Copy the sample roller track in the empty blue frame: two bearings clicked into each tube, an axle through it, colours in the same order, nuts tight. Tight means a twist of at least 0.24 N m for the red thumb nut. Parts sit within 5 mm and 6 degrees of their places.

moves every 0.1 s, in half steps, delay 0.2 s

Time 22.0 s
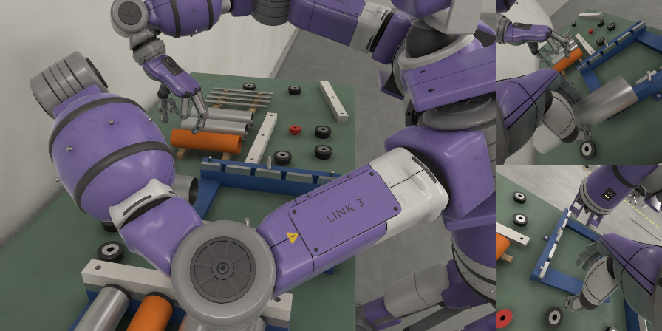C531 R468594446491600503590509458059t515510624i524583625m506584625r490540566e516535474 L461595391500600500479500402042t514483624i522426625m504426626r488425621e499577321

R481536495493558499500 Lt501476495
R481538495493560499500
R480540493493558499500
R480542493495560498500
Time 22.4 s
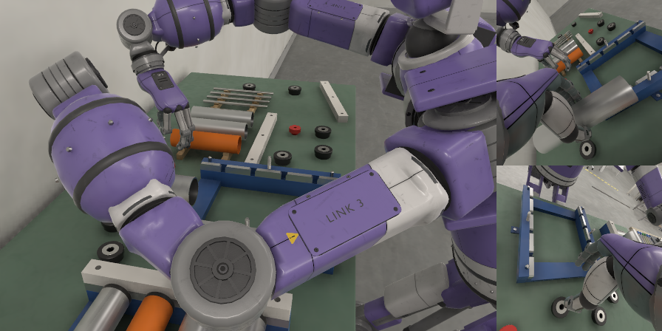C531 R464602445494600501564505423059t515510624i524583625m506584625r490540566e516540479 L461595391500600500479500402042t514483624i522426625m504426626r488425621e499577321

R481542495495558498500
R479544496495558498500
R479542496497556497500
R481540497497552497500
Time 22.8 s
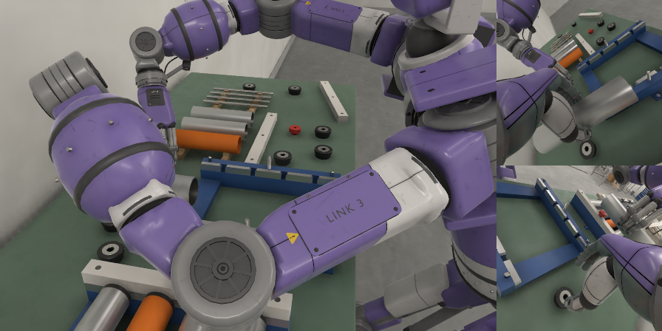C531 R459611444497600500523500403059t515510624i524583625m506584625r490540566e519545486 L461595391500600500479500402042t514483624i522426625m504426626r488425621e499577321

R485536495497544497500
R488528498499534498500 Lt502476495
R492518497499522498500
R496508500500510500500
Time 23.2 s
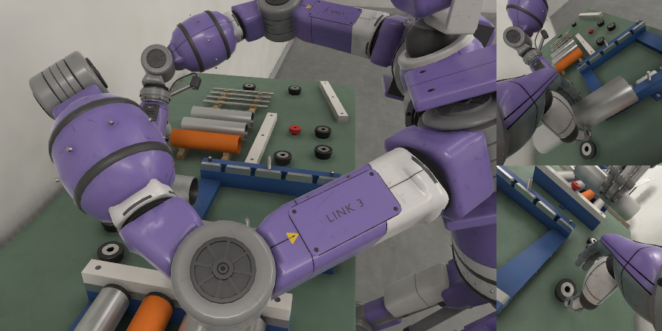C531 R455620443500600498484498401059t515510624i524583625m506584625r490540566e521547490 L461595391500600500479500402042t515483624i522426625m504426626r488425621e499577321

hold
R500500500
hold
R500502500
R499510498
R499520498
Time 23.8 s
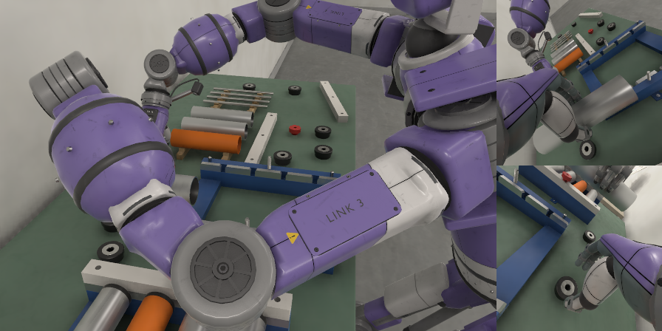C531 R454621443500600498480498402059t515510624i524583625m506584625r490540566e521548490 L461595391500600500479500402042t515482624i522426625m504426626r488426621e499577321

R499528498
R497532499
R498528501
R500526500t500501500
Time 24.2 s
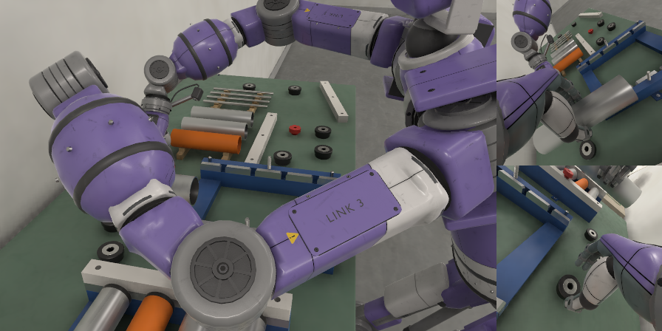C531 R454626442500600498480498402059t515510624i524583625m506584625r490540566e520551489 L461595391500600500479500402042t515482624i522426625m504426626r488426621e499577321

R500518500t500506500i500497500m500497500r500500499
R500514500t500501500i500499500m500499500r500500499
Rt500504500i500498500m500498500
R500502500t500510499i499494500m500494499r500500498
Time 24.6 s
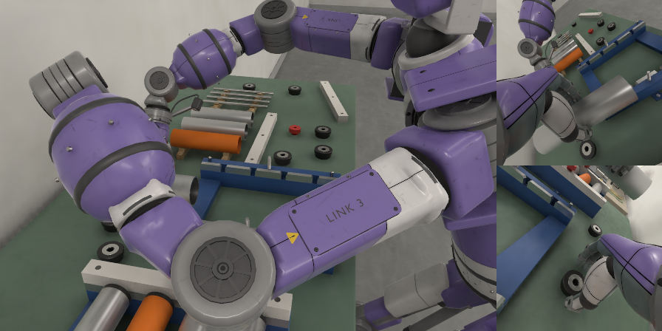C531 R454630442500600498480498402057t515512624i524583625m506583625r490540566e519554488 L461595391500600500479500402042t515482624i522426625m504426626r488426621e499577321

Rt500501500i500499500m500499500r500500501
Rt500497500m501500500
Rt500499500i500499500m500499500
Rt500504500i500495500m500495500
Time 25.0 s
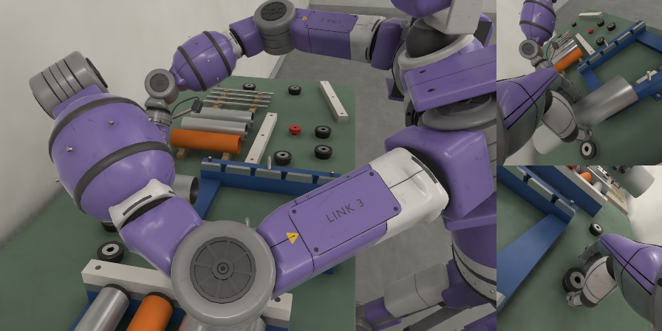C531 R454631442500600499480498402047t515517624i523579625m506579625r490540565e519554488 L461595391500600500479500402042t515482624i522426625m504426626r488426621e499577321

hold
Rt500504500i500495500m500495500
Rt500501500i500499500m500499500
Rt500509499i500496499m500496499r500500498
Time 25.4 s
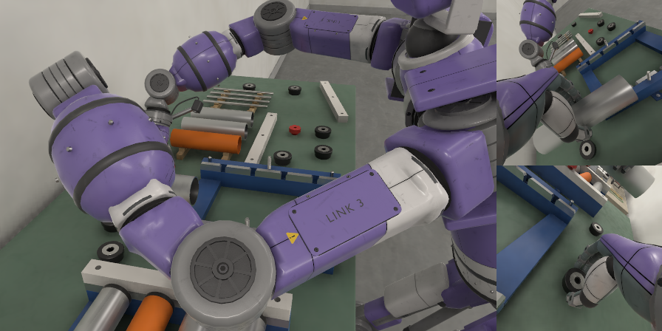C531 R454631442500600499480498402044t515518624i524576625m506577625r490540566e519554488 L461595391500600500479500402042t515482624i522426625m504426626r488426621e499577321

Rt501517497i499493499m500493498r500500497
Rt501521495i499491498m500491497r500500497
Rr500500497
Rt501520495i499489498m500489497r500500497
Rr500500497
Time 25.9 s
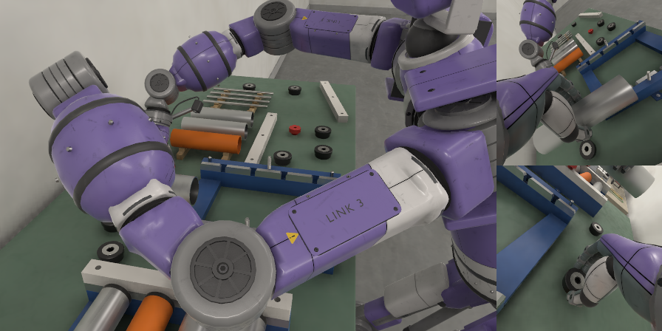C531 R454631442500600499480499402040t515520624i524575625m506576625r490540563e519554488 L461595391500600500479500402042t515482624i522426625m504426626r488426621e499577321

Rr500500497
hold
Rt502520496r500501497
L497498503495508504500
L494498507487520510500
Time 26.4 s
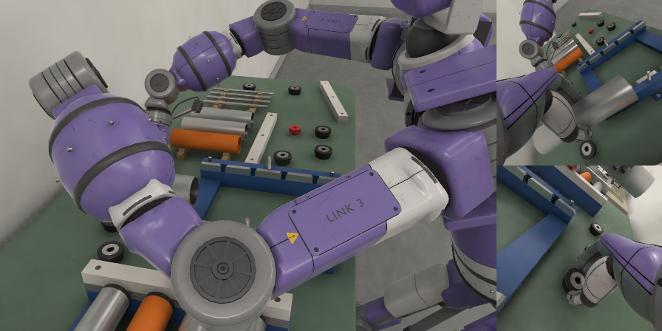C531 R454631442500600499480499402040t515520624i524574625m507575625r490540559e519554488 L461595391500600500479500402042t515482624i522426625m504426626r488425621e499577321

Rr500501499 L491500510480532515500
L490500513475540517500
L490500513472544521500
Rr500501499 L490500513473546522500t500477495i499512498m500508498e481460536
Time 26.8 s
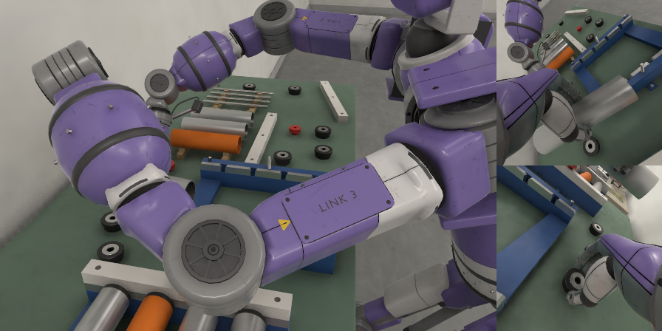C531 R454631442500600499480499402040t515520624i524574625m507575625r490541557e519554488 L459595392493599492466490406042t515482624i522426625m504425626r488426621e496574326

L492502512473546522500e485454526
L493502509473546522500e489450520
L495502509473544524500e491458519
L495502509473544524500e494458516
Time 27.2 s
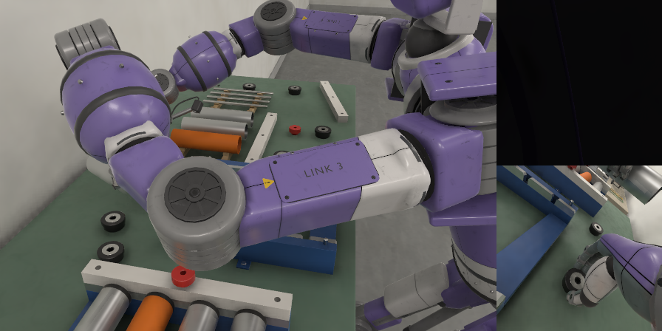C531 R454631442500600499480499402040t515520624i524574625m507575625r490543556e519554488 L456595394471593477441464428042t515482624i521426625m504426626r488426621e492566334

L498506510473546524500e495466515
L497506508474544526500e497480514
L497506508472544527500
L498508505471544525500
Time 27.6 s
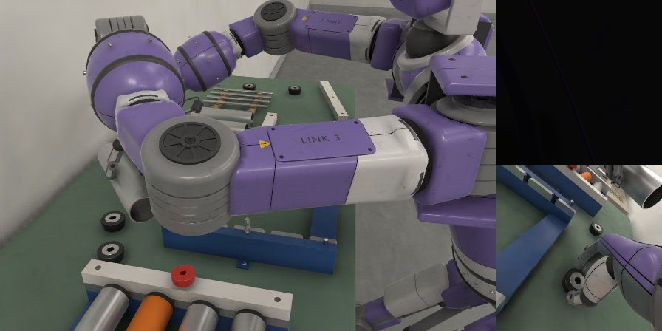C531 R454631442500600499480499402040t515520624i524574625m507575625r490543555e519554488 L454596396443578474430437466042t515482624i521426625m504426626r488426621e490557339

L498508505471544525500
L498508505472544527500
L500508504474542526500
L499508503472544527500
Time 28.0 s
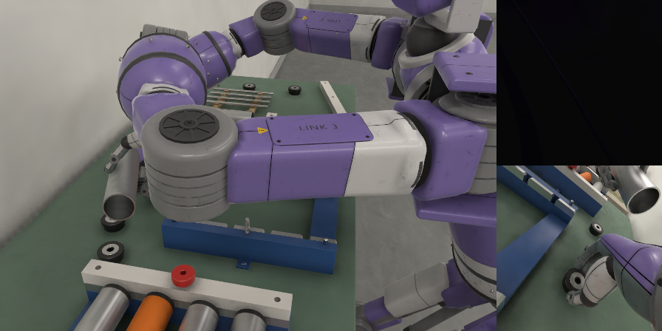C531 R454631442500600499480498402040t515520624i524574625m507575625r490543555e519554488 L452597397424562481437422500042t515482624i521425625m504426626r488426621e490556340

L499510503472544527500
L499510503472542527500
R500486500498502501500 L499510503470542528500e501488491
R497470499 L500510500470542528500
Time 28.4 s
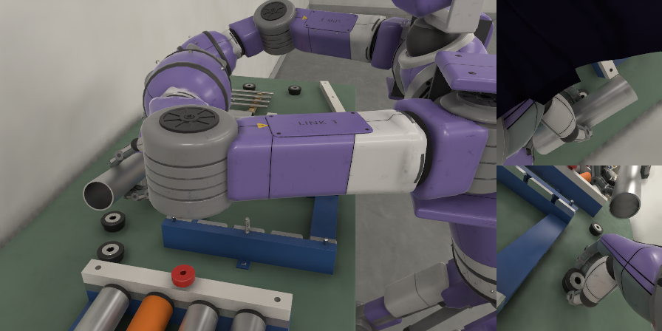C531 R454631442500600499480498402040t515520624i524574625m507575625r490543555e519554488 L451598399408539501464415538042t515482624i521425625m504425626r488426621e490555339

R491452495498504501500e502468499 L500510500470542526500
R486438488496508500500 L498508501470542526500
R480428484494512500500 L500510500470542528500
R474422480494514500500 L500510500470544528500
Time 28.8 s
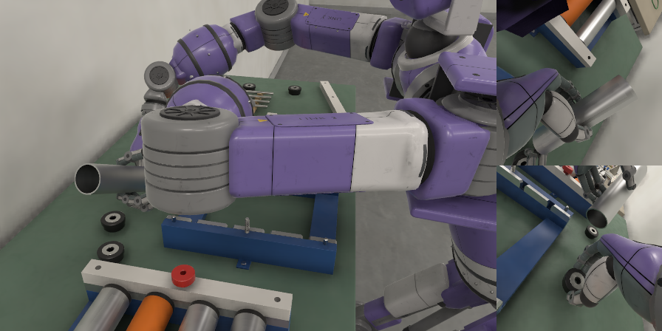C531 R453625442499600497478497403040t515520624i524574625m507575625r490543555e520551489 L451600400405524521494421561042t515482624i521426625m504425626r488426621e490553338

R471420473491516499500 L500510500470542528500e506504478
R472420469490516498500 L497510499470540528500
R473420462492516497500 L498510501470542526500
R476422458496516495500 L500508500470542526500e511506465
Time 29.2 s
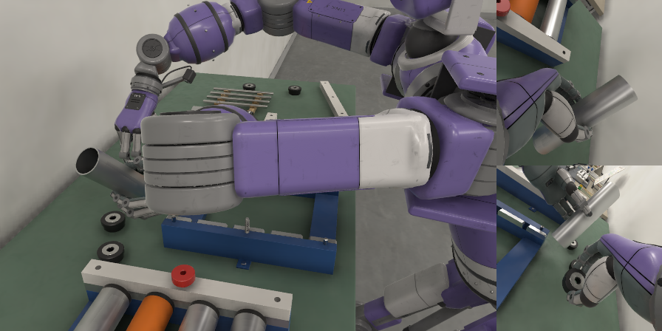C531 R448609437499600492468492406040t515520624i524574625m507575625r490543555e520543487 L451601401413512547531439573042t515482624i521426625m504426626r488426621e491553334

R479424450497514493500 L500508500468540527500e517530452
R483428444498512490500 L499510498468540527500e521528446
R490440441502510488500t503521495 L499516498471538525500e519518457
R496448439503508488500e484486442 L500524500474532522500e519524464
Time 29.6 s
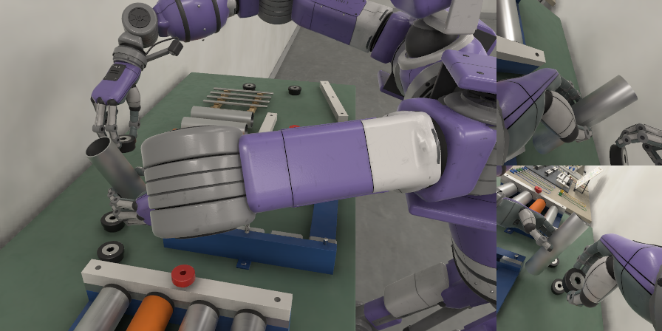C531 R442591428502599488457490410040t515520624i524574625m507575625r490543555e518535480 L451603402429510570564466569042t515482624i521426625m504426626r488426621e494555326

R499462442505506487500 L498536501483522516500e512534477
R502478447506504489500 L498544501492512508500e504534498
R505498461503502492500 L500536500e499522507
R507518475502500495500 L500522500
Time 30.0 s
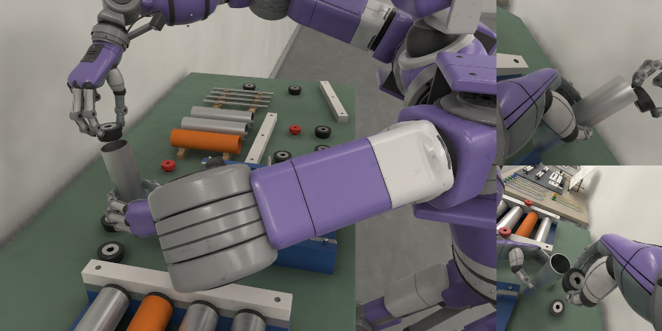C531 R442580415511599490451496413040t516520624i524574625m507575625r490543555e515531467 L452609403445514582582490556042t515482624i521426625m504426626r488426621e497560319

R505522487 L500510500500500500500
L500502500
hold
hold
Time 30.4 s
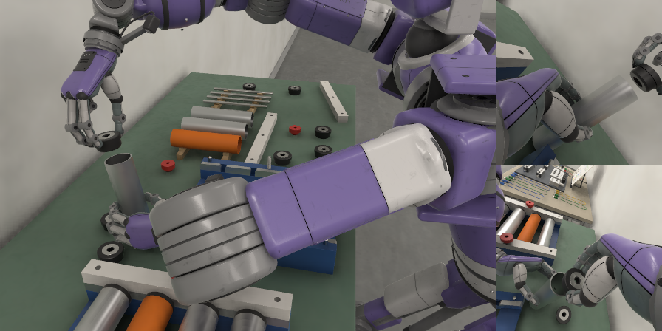C531 R443582408515599492450500413040t517520624i524574625m507575625r490543555e513532462 L452615403447515583583492555042t515482624i521426625m504426626r488426621e497564320

R507504495499500498500
R512510493500500496500
R514512492t500521495
R514510492501500497500
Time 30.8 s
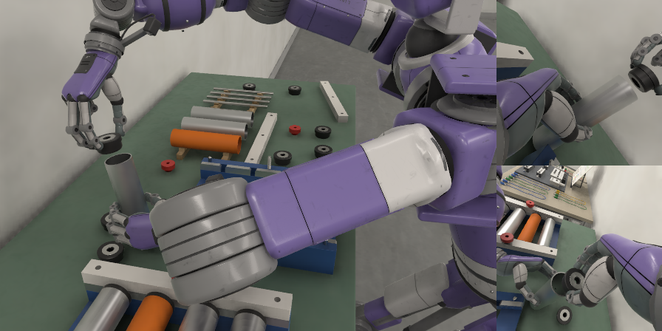C531 R443583408515598492450500413040t516520624i524574625m507575625r490543555e513532462 L452615403447515583583491555042t515482624i521426625m504426626r488426621e497564320

R508508494
R504508498
R502508499
R500508500 Lt499477495m501508497
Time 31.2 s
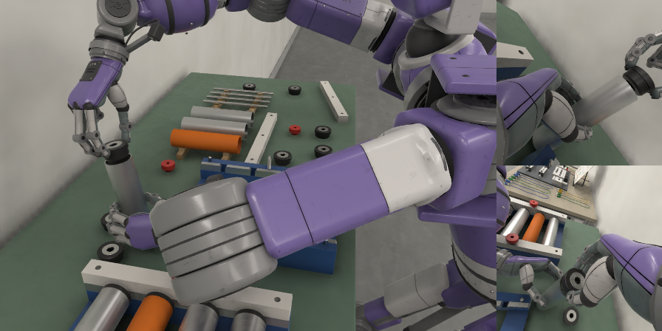C531 R446585406517598492450502413040t515520624i524574625m507575625r490543555e514531463 L452615403447515583583491555042t515482624i521426625m504426626r488426621e497564320

R500508500
R502508499
R502510499
R502510499
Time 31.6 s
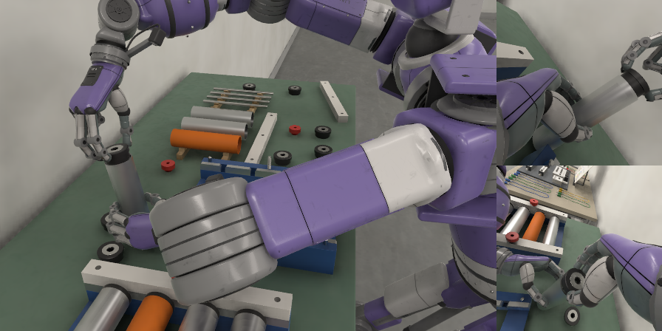C531 R446587406518598492450502413040t515520624i524574625m507575625r490543555e513532463 L452615403447515583583491555042t515482624i521426625m504426625r488426621e497564320

R502508499
R502506499
hold
R500502500
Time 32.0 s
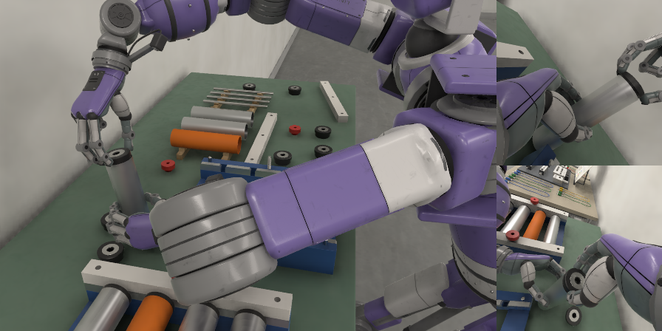C531 R447589406518598492450502413040t515520624i524574625m507575625r490543555e513532464 L452615403447515583583491555042t515482624i521426625m505426625r488426621e497564320

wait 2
R502510499t503532491i498485497m499485496r500500501
R504516498t504542484i498479495m499480493
R504522500t505543483m499479493
R504528500i497478494
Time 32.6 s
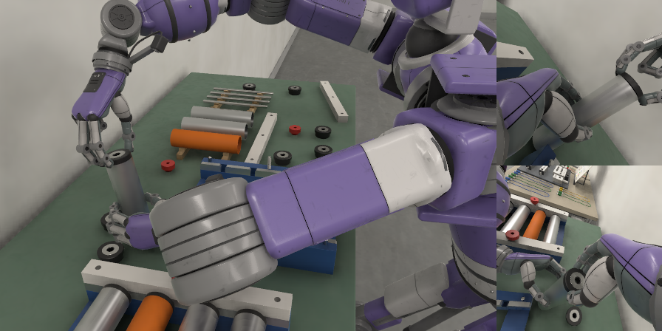C531 R447589406517598492450501413039t516520624i524574625m506575625r490543556e513532464 L452615403447515583583491555042t515482624i521426625m505426625r488426621e497564320

R504530498m499479493r500500499
R502532499
hold
R503528501
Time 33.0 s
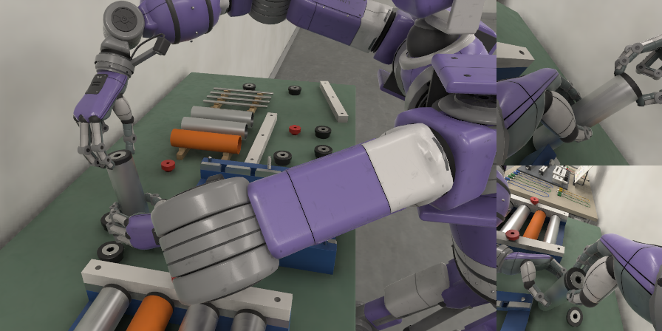C531 R447590406517598491450501414039t516521624i524574625m506574624r490543556e514532465 L452615403447515583583491555042t515482624i521426625m505425625r488425621e497564320

R503520501
R501510502
R499502503
R496494502
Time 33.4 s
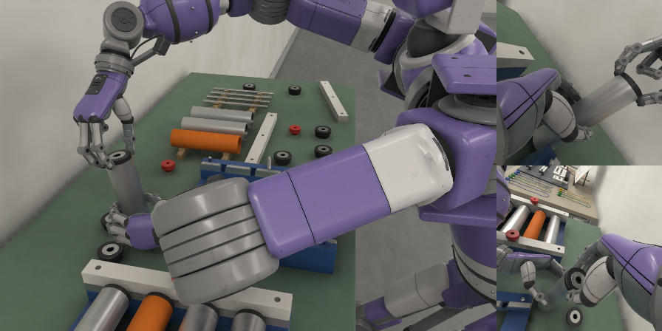C531 R447590406517598491450501413038t516521624i523574625m505574624r490543555e513533464 L452615403447515583583491555042t515482624i521426625m505425625r488425621e497564320

R496490502
R498488501
hold
R498492501500500500500
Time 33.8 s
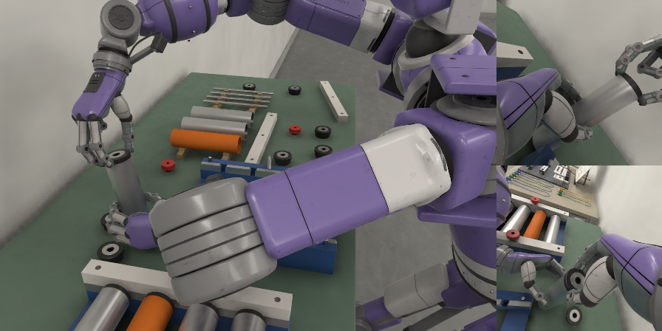C531 R447589406518598492450502413039t516520624i523574625m505574625r490543555e513532464 L451614403447514584583491555042t515482624i521426625m505425625r488426621e497564320

hold
hold
R502500499
R502504499t502534489i499483496m500484495
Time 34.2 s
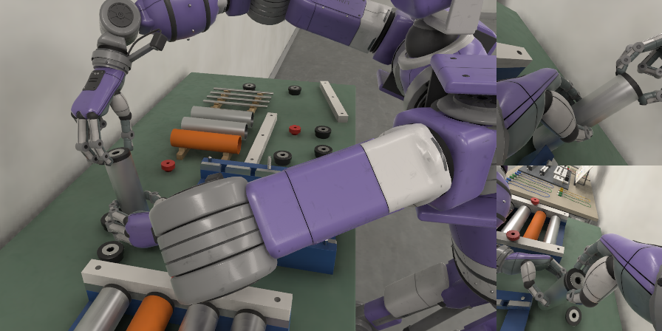C531 R447589406518598492451502413039t516520624i523574625m505574625r490543555e513532464 L451614403447514584583491554042t516482624i521426625m505426625r488426621e497563320

Rt501512498i500494499m500494499
Rt500499500i500501500m500501500
R500500500t500499500m500501500
Rt500499500i499502500m500502500
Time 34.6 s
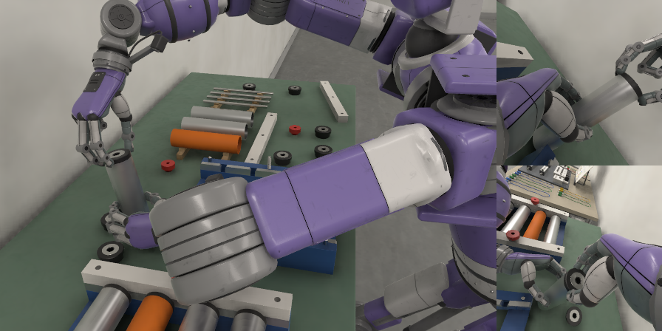C531 R447589406517598492450502413040t516520625i524574625m505575625r490543555e513533464 L452615403447515583583491555042t515482624i521426625m505426625r488426621e497564320

Rt500499500i500502500m500502500
Rt500495499i500506500m500505500r500499502
Rt500492499i500508500m501507500r500499505
Rt499495500i500505500m501504500r500497506
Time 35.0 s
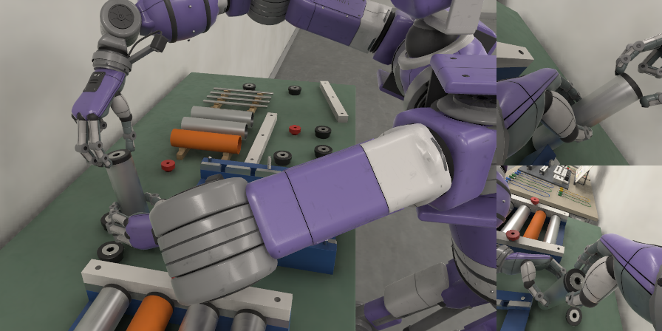C531 R447589406518598492450502413047t516516625i523578625m505578625r490543556e513532464 L452615403447515583583491555042t515482624i521426625m505426625r488426621e497564320

Rt499499500i500501500m501500500r500498506
R498498501t500499500i500501500m500501500r500499505
R489484505499500503500t500499500m500501500r500500504
R479478511497500508500i500501500 L500498500
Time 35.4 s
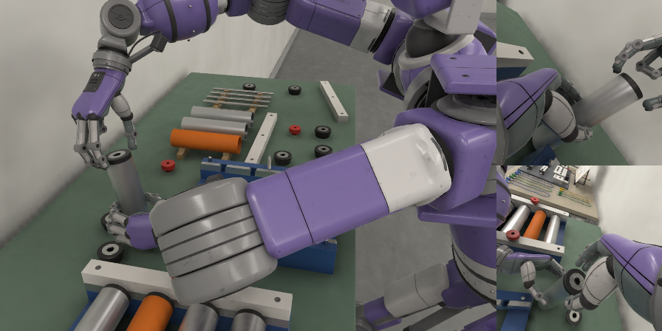C531 R447589406518598492450502413056t515511624i523583625m506582625r490540563e513532464 L452615403447515583583491555042t515482624i521426625m505426625r488426621e497564320

R463512520494500516500 L500480500
R455560528494500522500 L499458498t501477495m500508499
R462592529498500520500 L501436493
R477602523504502516500 L509424485
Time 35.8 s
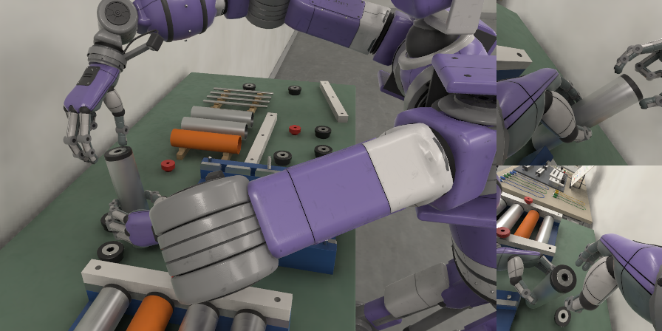C531 R440590409509599489450495413059t515510624i523583625m506583625r490540566e513534464 L452612403447515583583491555042t514482624i521426625m505425625r488425621e497563319

R490600517508502510500 L516430471
R500590511511500506500 L522446458
R503570507512500502500 L522480458
R504550505509500501500 L516506467
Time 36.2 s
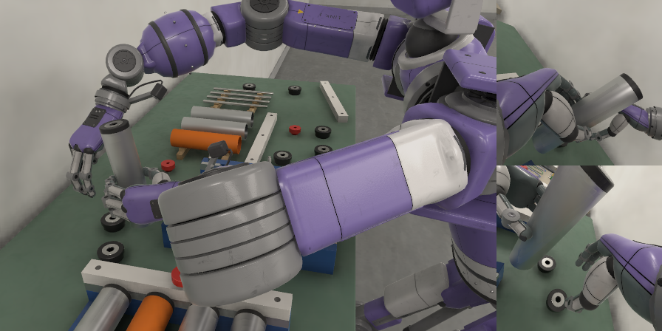C531 R435612415500600493450494413059t515510624i523583625m506583625r490540566e511546467 L454597398447515583583491555042t514482624i521426625m504426626r488425621e501554311

R503528503 L509512481
R503510501
hold
hold
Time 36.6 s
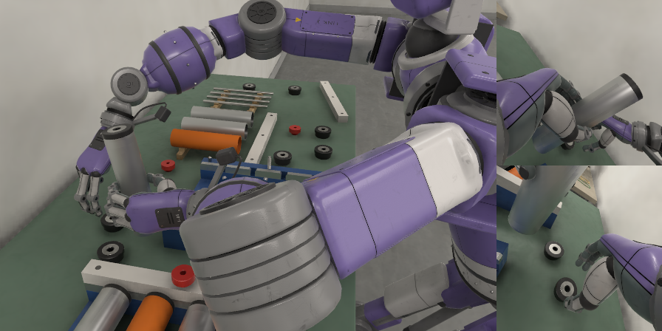C531 R436621415499600498451498413059t515510624i523583625m506583625r490540566e510550466 L457597392447515583583491555042t514482624i521426625m504426626r488425621e507554304

R498508501502502499500
R498518501 Lt503477495r500503499
R498526501
R498530501
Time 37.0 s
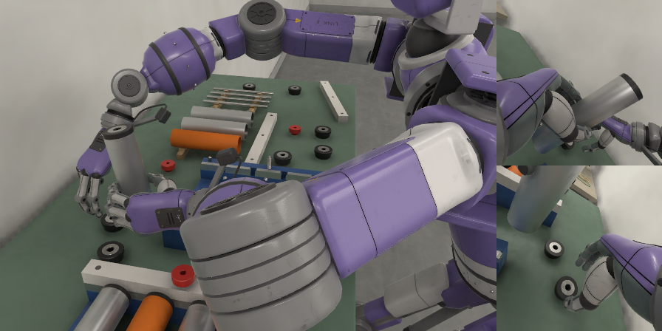C531 R436623416499600499450499414059t515510624i523583625m506583625r490540566e510552465 L457597392447515583583491555042t515482624i521426625m504426626r488425621e507554304

R499530498
R500526500t500503500i500497500m500497500
R500520500t500505500i500498500m500498500
R500514500t500511499i500495500m500495499r500501498
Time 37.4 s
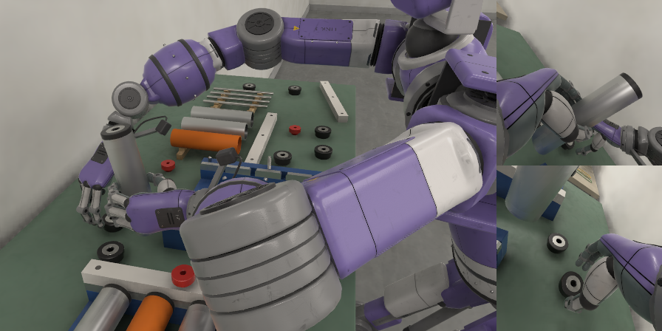C531 R436629416499600499450498414059t515510624i523583625m506583625r490540566e510555464 L457597392447515583583491555042t516482624i521426625m504426626r488426621e507554304

R500508500t500503500i500499500m500499500r500500501
Rt500498500r500500501
hold
Lt500477495r500502500
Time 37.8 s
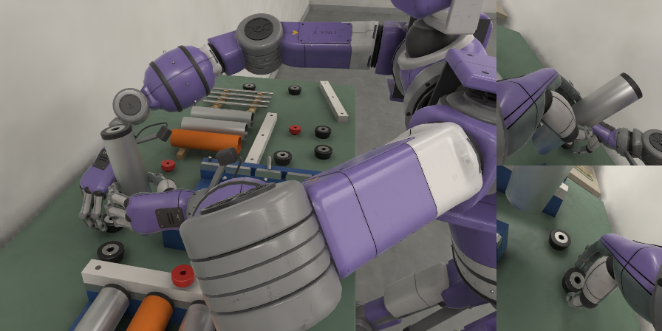C531 R436631416499600499450499414048t515517624i523580625m506580625r490540566e510558464 L457597392447515583583491555042t516482624i521426625m504426626r488426621e507554304

Rt500503500i500497500m500497500
Rt500505500i500495500m500495500
hold
Rt500504500i500495500m500495500
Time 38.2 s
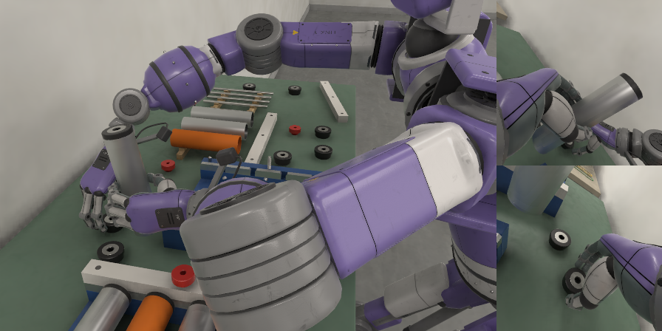C531 R436631416499600499450499414049t515515624i523579625m506579625r490540566e510558464 L457597392447515583583491555042t515482624i521426625m504426626r488425621e507554304

Rt500499500i500495500m501500500
Rt500502500i500499500m500499500
Rt501511498i500497499m500495498r500500498
Rt501520497i499494499m500491498r500500497
Rt501520496i499491498m500491497r500500497
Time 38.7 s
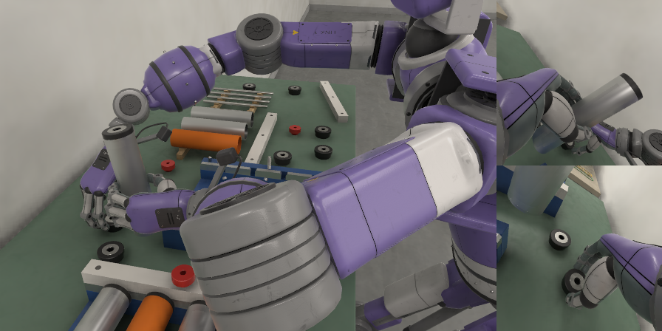C531 R436631416499600499450499414044t515517624i524575625m506576625r490540566e510558464 L457597392447515583583491555042t515482624i521426625m504426626r488425621e507554304

Rt501520496i499490498m500489497r500500497
Ri499489498r500500497
Rr500500497
Rr500500497
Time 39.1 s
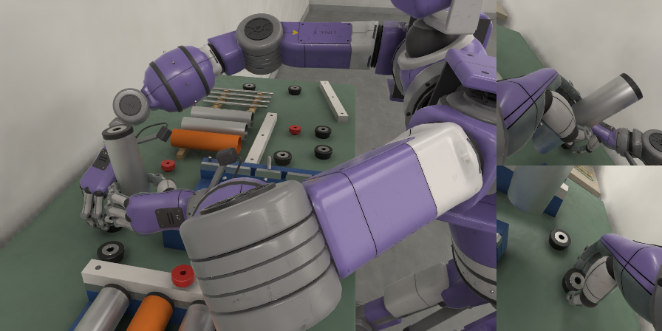C531 R436631416499600499450499414040t515519624i524574625m506575625r490540562e510558464 L457597392447515583583491555042t515482624i521426625m504426626r488425621e507554304

R500496500 L500498500
R500482500r500501497 L500486500t502477495
R500462500 L500472500
R500440500 L500458500
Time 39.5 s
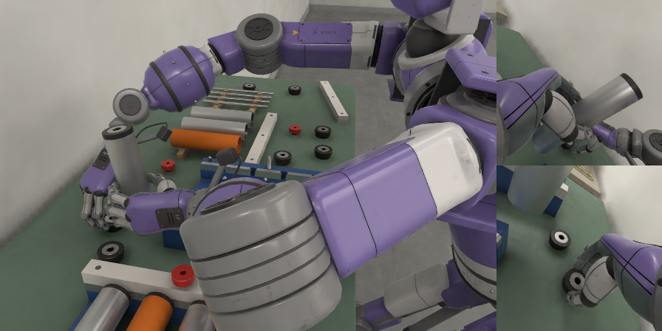C531 R436631416499600499450499414040t515519624i524574625m507575625r490540559e510557464 L457597392447515583583491555042t514482624i521426625m504426626r488425621e507553303

R502422499r500501499 L501446502
R500414500 L502448499
R500416500 L502456499
R500426500 L500474500
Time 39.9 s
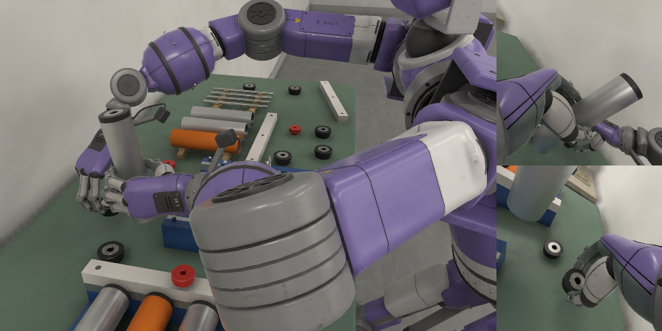C531 R436619416499600499450498414040t515519624i524574625m507575625r490542557e510549466 L457589392447515583583491555042t515482624i521426625m504426626r488425621e509550302

R500442500
R500466500
hold
hold
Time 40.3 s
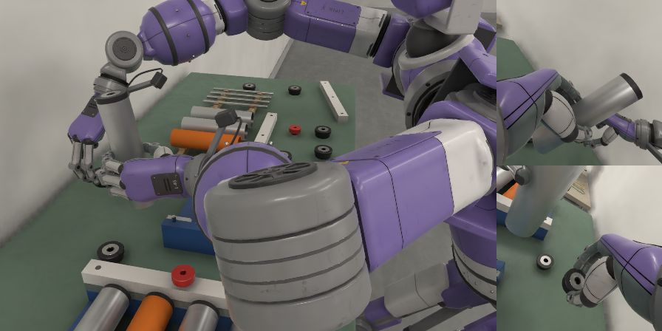C531 R436603416499600499450498413040t515519624i524574625m507575625r490542556e512540466 L457583392447515583583491555042t515482624i521426625m504426626r488425621e511547300

hold
hold
B500498500
B499495500
B499492500
